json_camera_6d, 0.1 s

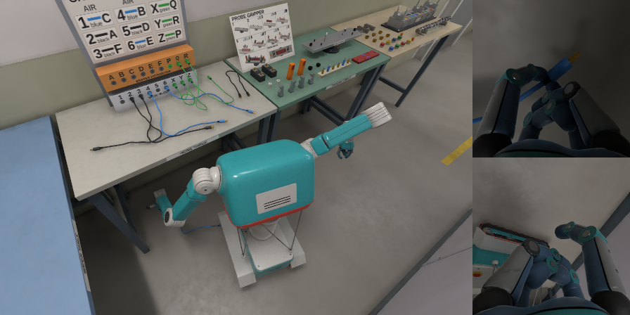R 667 -3 1409, 9 81 58, 14 57 -81, 0, tips 0 18 95, 15 0 123, 0 -16 66, -15 0 123. L -515 359 1590, -19 58 79, -95 -31 0, 0, tips 0 -18 95, 16 0 123, 0 16 67, -1 0 118. Base. Camera 1597, 1 -62 -78
{"right": {"position": [0.667, -0.003, 1.409], "rotation": [0.987, -0.152, 0.058, 0.135, 0.571, -0.809], "gripper": 0.000, "thumb": [0.000, 0.018, 0.095], "index": [0.015, 0.000, 0.123], "middle": [0.000, -0.016, 0.066], "ring": [-0.015, 0.000, 0.123]}, "left": {"position": [-0.515, 0.359, 1.590], "rotation": [-0.247, 0.756, -0.607, -0.951, -0.311, 0.000], "gripper": 0.000, "thumb": [0.000, -0.018, 0.095], "index": [0.016, 0.000, 0.123], "middle": [0.000, 0.016, 0.067], "ring": [-0.001, 0.000, 0.118]}, "base": [0.000, 0.000, 0.000]}

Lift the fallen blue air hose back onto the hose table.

{"right": {"position": [0.667, -0.003, 1.409], "rotation": [0.987, -0.152, 0.058, 0.135, 0.571, -0.810], "gripper": 0.000, "thumb": [0.000, 0.023, 0.084], "index": [0.015, 0.000, 0.123], "middle": [0.000, -0.016, 0.075], "ring": [-0.015, 0.000, 0.123]}, "left": {"position": [-0.520, 0.360, 1.589], "rotation": [-0.226, 0.756, -0.614, -0.954, -0.299, -0.016], "gripper": 0.000, "thumb": [0.000, -0.024, 0.085], "index": [0.004, 0.000, 0.118], "middle": [0.000, 0.017, 0.076], "ring": [0.010, 0.000, 0.110]}, "base": [0.000, 0.000, 0.000]}
